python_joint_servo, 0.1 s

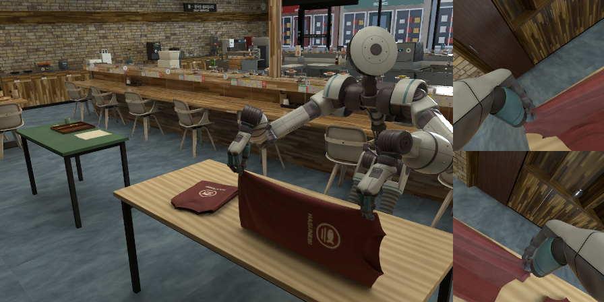R joints 84 31 -37 90 38 -92 31, 875 -210 311, -6 0 -100, 100 -1 -6, 0, tips 23 50 153, 31 67 155, 4 58 153. L joints 88 46 -42 81 53 -80 19, 890 393 309, -6 0 -100, -100 2 6, 0, tips 22 -45 154, 31 -63 155, 6 -65 154. Torso joints 450. Base. Camera 2020 899 909, -66 -69 -30, -71 70 -4
right.servo_j([1.465, 0.541, -0.649, 1.567, 0.665, -1.612, 0.549])
right.gripper.move(0.000)
right.move_thumb(0.023, 0.050, 0.153)
right.move_index(0.031, 0.067, 0.155)
right.move_middle(0.004, 0.058, 0.153)
left.servo_j([1.529, 0.804, -0.728, 1.412, 0.933, -1.392, 0.339])
left.gripper.move(0.000)
left.move_thumb(0.022, -0.045, 0.154)
left.move_index(0.031, -0.063, 0.155)
left.move_middle(0.006, -0.065, 0.154)
torso.move(0.450)
base.move(0.000, 0.000, 0.000)

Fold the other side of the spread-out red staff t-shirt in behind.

right.servo_j([1.462, 0.539, -0.650, 1.558, 0.662, -1.601, 0.545])
right.move_thumb(0.027, 0.086, 0.136)
right.move_index(0.029, 0.041, 0.142)
right.move_middle(0.007, 0.049, 0.148)
left.servo_j([1.526, 0.800, -0.730, 1.403, 0.928, -1.384, 0.336])
left.move_thumb(0.026, -0.086, 0.135)
left.move_index(0.028, -0.036, 0.142)
left.move_middle(0.007, -0.054, 0.148)
